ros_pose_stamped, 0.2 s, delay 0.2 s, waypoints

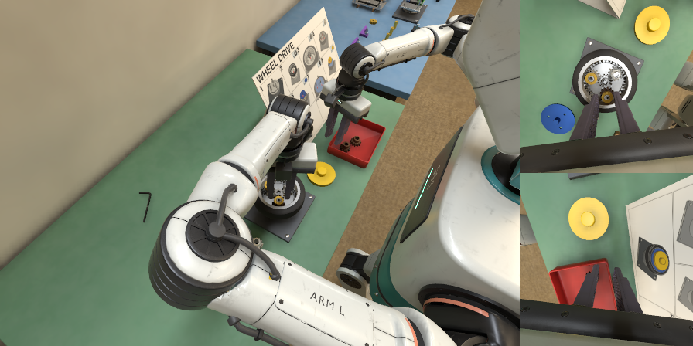R 380 -260 63, 0 0 -100, 96 -29 0, 28. L 396 29 115, 0 0 -100, -84 -54 0, 29. Base. Camera 229 361 730, 32 -47 -82, -83 -56 0
right_pose: {position: {x: 0.3797, y: -0.2599, z: 0.0635}, orientation: {x: -0.802, y: -0.597, z: 0.001, w: 0.000}}
right_gripper: {position: 0.0280}
left_pose: {position: {x: 0.3961, y: 0.0286, z: 0.1145}, orientation: {x: -0.877, y: 0.480, z: -0.003, w: 0.001}}
left_gripper: {position: 0.0290}
base: {forward: 0.0000, left: 0.0000, turn_left: 0.000}

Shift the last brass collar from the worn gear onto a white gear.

right_pose: {position: {x: 0.3799, y: -0.2601, z: 0.0635}, orientation: {x: -0.801, y: -0.599, z: 0.001, w: -0.001}}
left_pose: {position: {x: 0.3961, y: 0.0286, z: 0.1065}, orientation: {x: -0.872, y: 0.489, z: -0.004, w: -0.002}}
